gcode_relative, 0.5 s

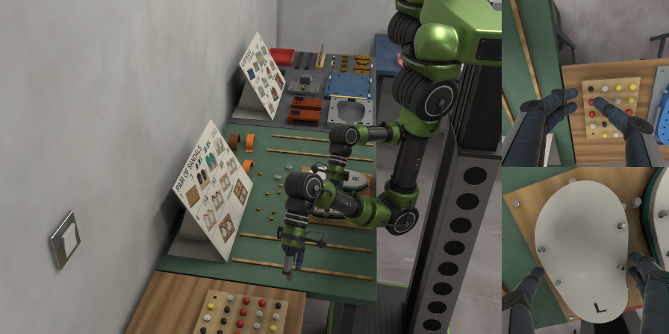R 275 1 43, 1 0 -100, -19 -98 0, 125, tips 0 -71 145, 12 71 146, -12 71 146. L 358 460 152, 0 0 -100, 16 99 0, 22, tips 0 20 145, 12 -19 147, -12 -19 147. Base. Camera 270 1445 1139, 16 -81 -56, -98 -19 0

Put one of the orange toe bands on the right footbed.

T1 G91 G1 X0.1 Y0.2 Z14.6 A0.0 B0.0 C0.0 S126.1
T1 M100 (middle) 0.0 -1.0 -0.1
T2 G91 G1 X0.0 Y0.0 Z0.0 A0.0 B0.0 C0.0 S22.0
